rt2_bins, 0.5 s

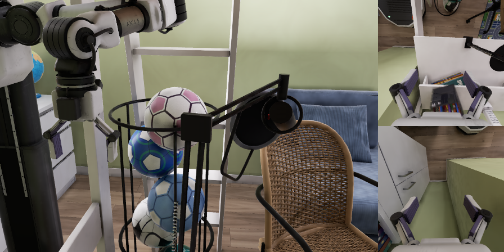R 643 -456 1178, 0 0 -100, 0 100 0, 96. L 398 510 1118, 0 0 -100, 0 100 0, 96. Camera 904 752 1366, -94 -8 -33, -9 100 1

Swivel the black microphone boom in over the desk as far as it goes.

0 128 128 129 128 128 128 0 128 139 130 135 149 136 154
